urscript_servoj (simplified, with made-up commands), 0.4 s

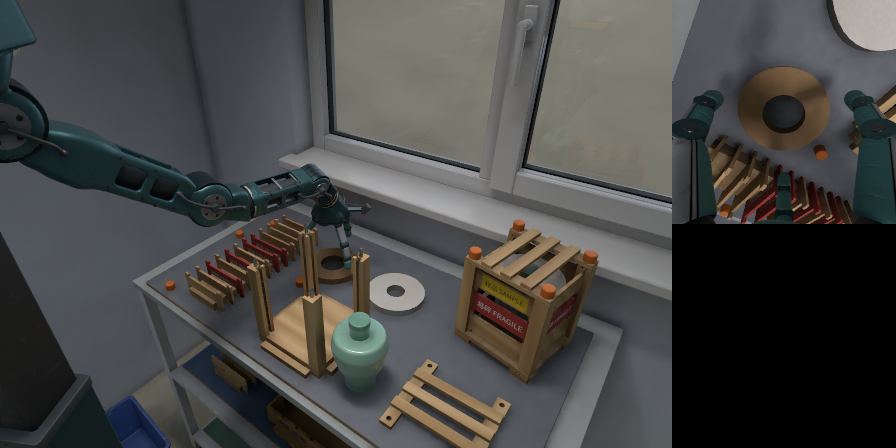R joints 42 43 43 16 -49 155, 532 -370 81, 0 0 -100, -92 38 0, 148, tips 0 -84 153, 73 42 153, -73 42 153. Torso joints 755. Base. Camera -436 -560 775, 83 15 -53, 16 -99 -4
servoj([0.7247, 0.7490, 0.7560, 0.2805, -0.8550, 2.6992])
rq_move(0)
set_thumb([0.000, -0.084, 0.153])
set_index([0.073, 0.042, 0.153])
set_middle([-0.073, 0.042, 0.153])
set_torso([0.755])
set_base([0.000, 0.000, 0.0000])

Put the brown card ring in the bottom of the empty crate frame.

servoj([0.7251, 0.7402, 0.7976, 0.2735, -0.8859, 2.7104])
set_torso([0.738])
set_base([0.000, 0.000, -0.0001])
